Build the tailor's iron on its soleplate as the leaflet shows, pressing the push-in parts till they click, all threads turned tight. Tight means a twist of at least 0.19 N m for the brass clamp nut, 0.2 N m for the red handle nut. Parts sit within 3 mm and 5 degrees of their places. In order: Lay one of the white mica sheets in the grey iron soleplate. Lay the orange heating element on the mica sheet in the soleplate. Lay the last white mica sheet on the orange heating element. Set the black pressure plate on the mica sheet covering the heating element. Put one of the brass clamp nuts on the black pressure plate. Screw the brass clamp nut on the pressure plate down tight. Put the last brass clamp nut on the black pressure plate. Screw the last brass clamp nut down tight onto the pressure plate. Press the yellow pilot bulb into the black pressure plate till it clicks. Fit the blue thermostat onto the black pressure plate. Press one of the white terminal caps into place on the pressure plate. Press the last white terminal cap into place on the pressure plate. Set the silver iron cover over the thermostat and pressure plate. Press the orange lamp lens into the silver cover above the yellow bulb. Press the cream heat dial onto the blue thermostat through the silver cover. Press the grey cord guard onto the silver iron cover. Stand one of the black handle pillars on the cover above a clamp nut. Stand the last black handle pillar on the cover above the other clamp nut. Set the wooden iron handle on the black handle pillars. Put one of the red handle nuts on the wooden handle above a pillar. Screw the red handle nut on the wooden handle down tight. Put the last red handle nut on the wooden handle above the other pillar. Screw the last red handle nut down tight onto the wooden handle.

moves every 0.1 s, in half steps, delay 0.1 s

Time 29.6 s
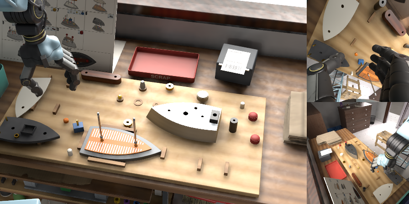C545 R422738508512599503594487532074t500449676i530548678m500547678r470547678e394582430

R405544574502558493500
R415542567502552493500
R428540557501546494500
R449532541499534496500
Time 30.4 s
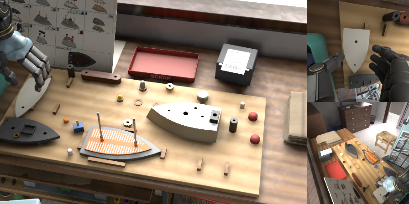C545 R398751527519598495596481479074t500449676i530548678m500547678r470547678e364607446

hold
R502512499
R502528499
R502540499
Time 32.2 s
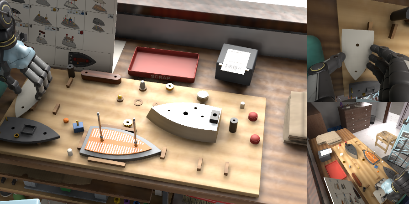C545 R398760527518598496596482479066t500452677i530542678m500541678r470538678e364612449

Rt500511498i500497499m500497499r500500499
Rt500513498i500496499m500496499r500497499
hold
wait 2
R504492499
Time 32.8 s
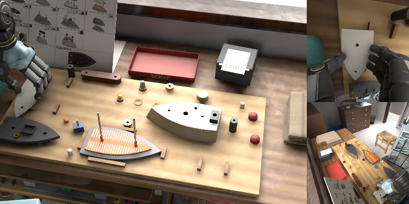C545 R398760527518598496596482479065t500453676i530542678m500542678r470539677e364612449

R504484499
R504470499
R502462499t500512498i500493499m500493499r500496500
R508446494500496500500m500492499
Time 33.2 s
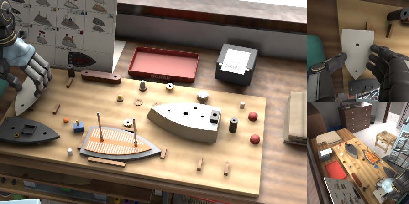C545 R399756527518598496596482479062t500457675i530543678m500542678r470537677e365610448

R521432484500488500500
R543422465500472503500
R566422448499458506500
R587430432500446507500
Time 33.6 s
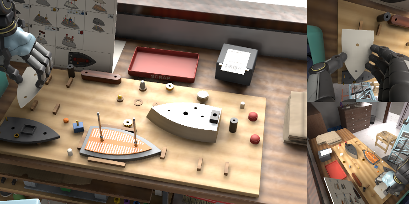C545 R404743523517598499598483492062t500457675i530542678m500542678r470534677e369600441

R595438426500440507500
R595446423498440507500
R596452425496440505500
R593460427496442505500
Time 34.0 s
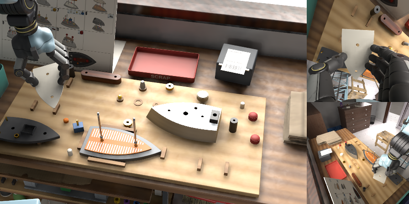C545 R423731508512599505594487532062t500457675i530543678m500542678r470534677e389582429

R588466431495444506500
R585472433494446505500
R586476435494446505500
R587478432495444504500
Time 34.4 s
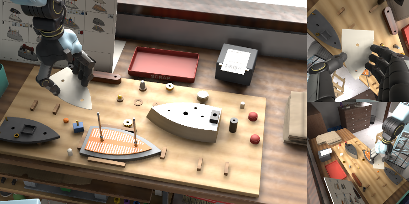C545 R440725494507600506575491566062t500457675i530543678m500542678r470534677e407572417

R588482431495444504500
R588490431495444504500
R583500434492446503500
R580512440494450502500
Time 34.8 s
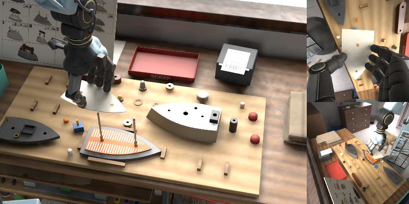C545 R458722481502600505544495590062t500457675i530543678m500542678r470534677e420568408

R561524454496462501500
R538532471496476501500
R516526488497488500500
hold
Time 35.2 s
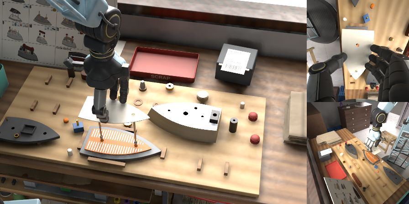C545 R469727472500600502521498598062t500457675i530543678m500542678r470534677e429569407

R500502497
hold
hold
R498504501500502497500
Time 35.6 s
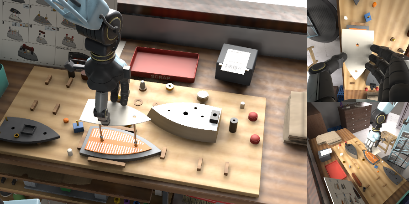C545 R469727472501600502521498598062t500457675i530543678m500542678r470534677e430569408

R497510500
R497512500500500497500
R500510500
hold
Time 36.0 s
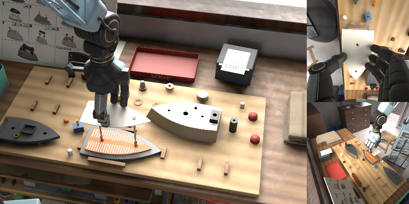C545 R469729472502600502521498598062t500457675i530543678m500542678r470534677e430570409

hold
hold
R500516500
R500534500
R500558500
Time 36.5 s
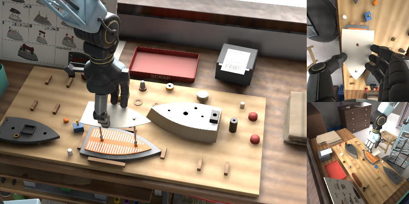C545 R469730472502600502521498598062t500457675i530543678m500542678r470534677e430570410

R500574500
R500584500
R500586500
R500574500
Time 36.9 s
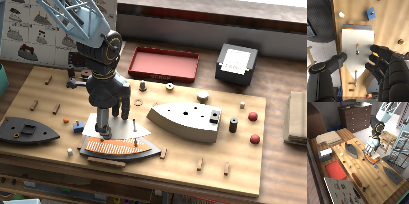C545 R469744472502600501521498598062t500457675i530543678m500542678r470534677e434577420

R499558498
R500536500
R500522503
R501508504
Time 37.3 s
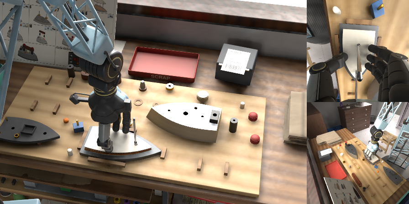C545 R469757472502600501521498598053t500459675i530536677m500535677r470534677e439584429

hold
hold
Rt500507499i500501501m500501500r500502500
Rt500501500i500505501m500506501r500507501
Rt500494500i500510501m500511501r500512501
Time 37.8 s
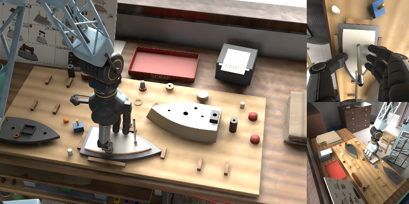C545 R469757472502600502521498598052t500459675i530536677m500535677r470534677e440584429

Rt500491500i500512501m500512501r500512501
Rt500490501i500512502m500512501r500511501
Rt500492501i500511501m500510501r500506500
Rt500494501i500510502m500505501r500502500
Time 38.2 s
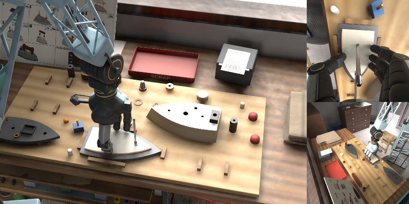C545 R469757472502600502521497598069t500453675i530542677m500545678r470546678e440584429

Rt500496500i500506501m500500499
Ri500499500m500498500
hold
Ri500497499
